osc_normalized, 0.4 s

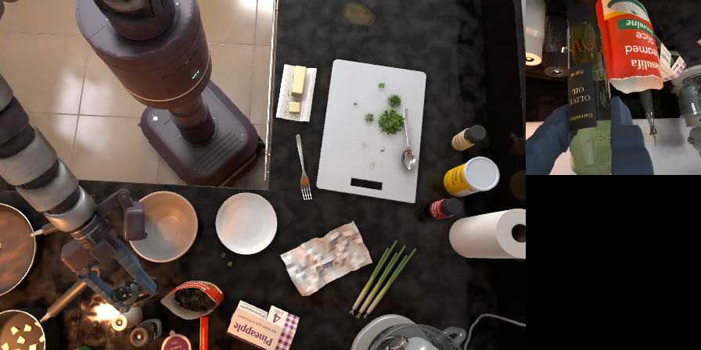R 537 -403 233, 79 -9 -61, 11 99 -1, 47. Camera 647 -172 1141, -14 13 -98, 67 74 0

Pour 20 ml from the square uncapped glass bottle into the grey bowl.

[-0.027, -0.001, 0.028, -0.094, 0.015, 0.056, 0.38]
